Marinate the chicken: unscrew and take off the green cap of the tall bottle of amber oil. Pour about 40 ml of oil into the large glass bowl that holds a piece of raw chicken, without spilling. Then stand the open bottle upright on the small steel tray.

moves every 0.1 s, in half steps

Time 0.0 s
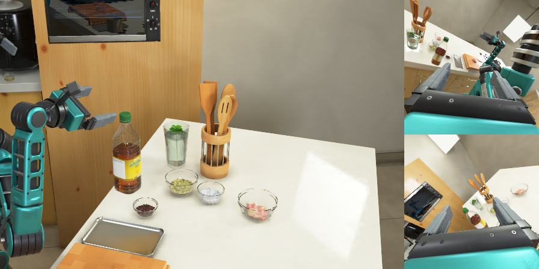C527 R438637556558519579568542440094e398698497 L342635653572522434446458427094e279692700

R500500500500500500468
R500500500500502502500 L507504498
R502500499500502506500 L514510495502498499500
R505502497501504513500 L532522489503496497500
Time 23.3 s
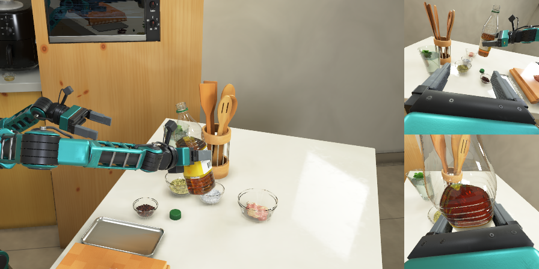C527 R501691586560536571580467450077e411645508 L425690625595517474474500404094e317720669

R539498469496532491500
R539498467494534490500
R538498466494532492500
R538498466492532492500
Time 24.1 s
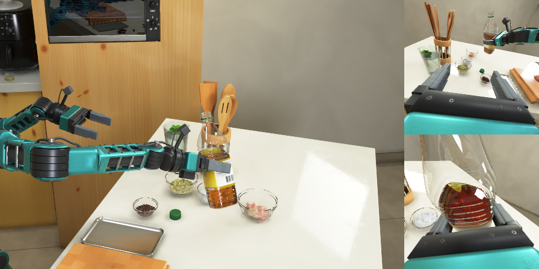C527 R519692571590534527542452423077e416652509 L425690625595517474474500404094e317720669

R536506466489532493500
R534512465489532495500
R534514465489534495500
R534516465489534495500
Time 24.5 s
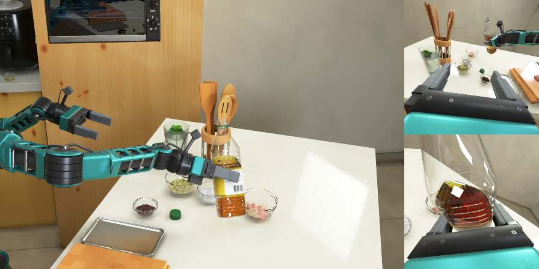C527 R527696563595532500519444420077e422659513 L425690625595517474474500404094e317720669

R534518465489532495500
R532520465486532497500
R530524464486532498500
R531524467488532499500
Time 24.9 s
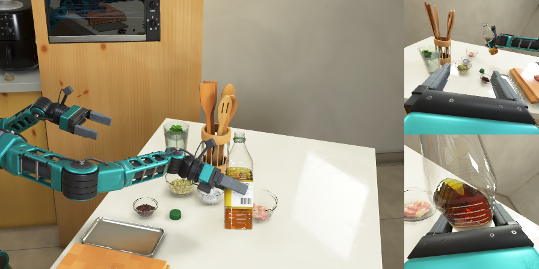C527 R534701555592530477501437422077e429672519 L425690625595517474474500404094e317720669

R529524468488532499500
R524524471488528499500
R520518476490524499500
R515510483492516500500
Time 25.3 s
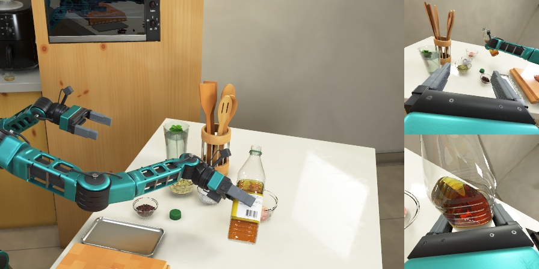C527 R540708548584528453484431430077e434687530 L425690625595517474474500404094e317720669

R508504492494510500500
hold
hold
hold
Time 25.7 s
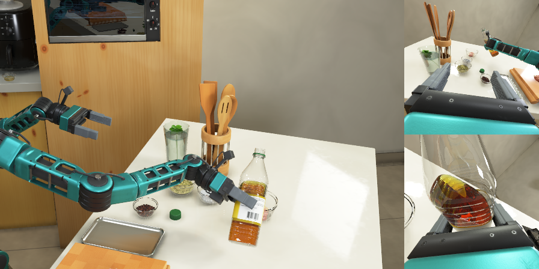C527 R541709547582527450482430431077e435689534 L425690625595517474474500404094e317720669

hold
hold
hold
R498494500
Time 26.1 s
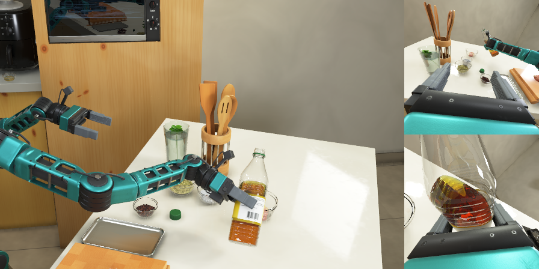C527 R541709547582527450482430431077e435689534 L425690625595517474474500404094e317720669

R498492500
hold
R498494501
hold
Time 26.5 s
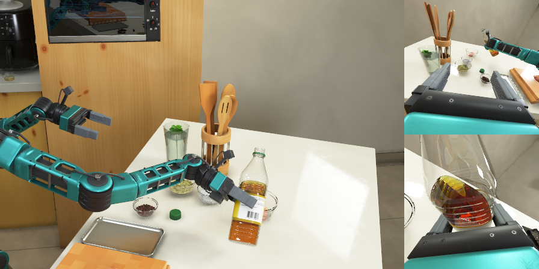C527 R541708547582527450482429431077e435689533 L425690625595517474474500404094e317720669

hold
R498496500494500499500
R496500499489500501500
R497506497480500505500
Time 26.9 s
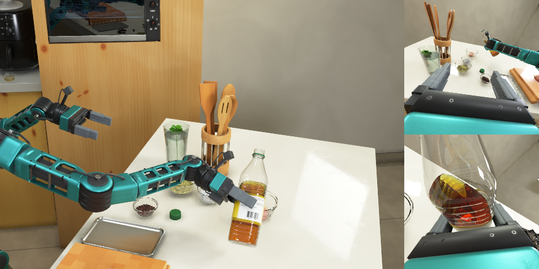C527 R541709547582526449482427434077e435689534 L425690625595517474474500404094e317720669

R497508495471500507500
R496510493469500507500
R496512491471500507500
R496514491471500507500
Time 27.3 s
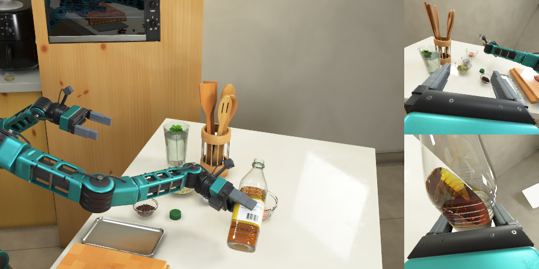C527 R541712545581518444488412454077e435691536 L425690625595517474474500404094e317720669

R496512491474500506500
R496510493478500505500
R496508493480500505500
R496506493483500504500
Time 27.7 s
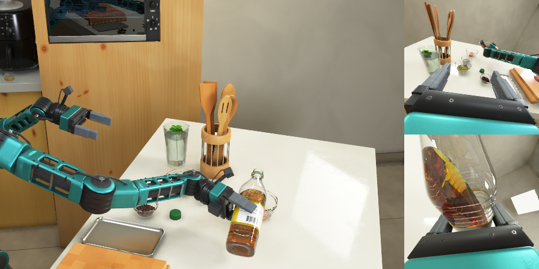C527 R540716544580512442492405468077e435693537 L425690625595517474474500404094e317720669

R497506495485500502500
R497504497487500503500
R497502497489500503500
R497500497491502502500
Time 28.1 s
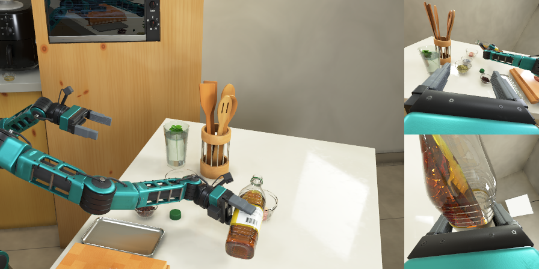C527 R540717543580509441494403477077e435694537 L425690625595517474474500404094e317720669

R499500498491502502500
R500498500494500500500
R498496500496498501500
R498496500496500501500
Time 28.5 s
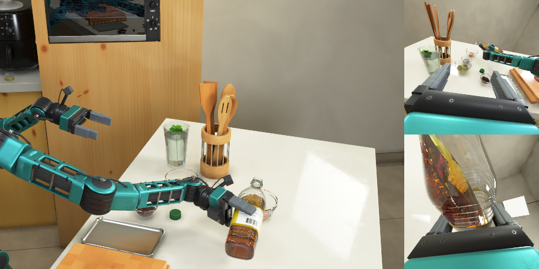C527 R540718542580508440495402480077e435695538 L425690625595517474474500404094e317720669

R498496500
R498498501496500499500
R498496500
hold
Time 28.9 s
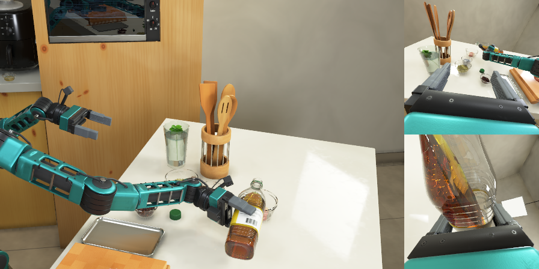C527 R540718542580507440495402482077e435695538 L425690625595517474474500404094e317720669

hold
hold
hold
hold
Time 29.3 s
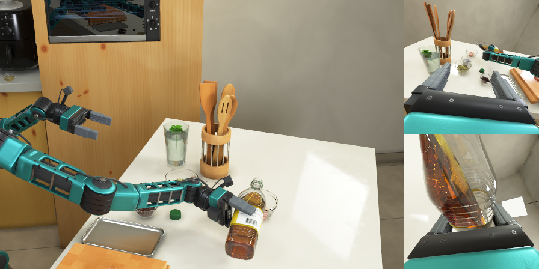C527 R540718542580507440495402482077e435695538 L425690625595517474474500404094e317720669

hold
hold
hold
hold
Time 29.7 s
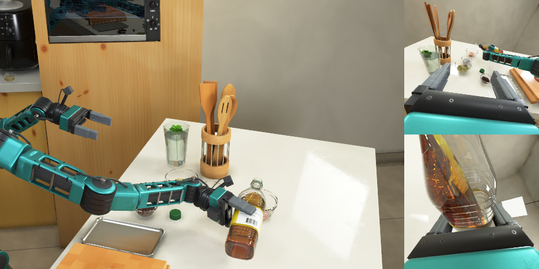C527 R540718542580507440495402482077e435695538 L425690625595517474474500404094e317720669

hold
hold
hold
hold
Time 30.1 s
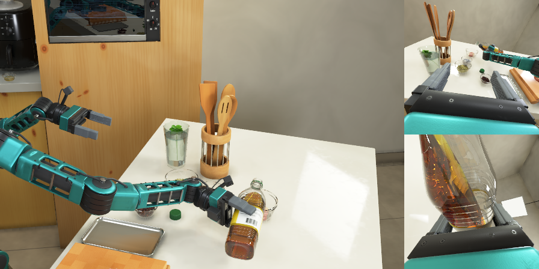C527 R540718542580507440495402482077e435695538 L425690625595517474474500404094e317720669

R498496500498500501500
R498496500494500500500
R498494500491500502500
R498492501491500502500
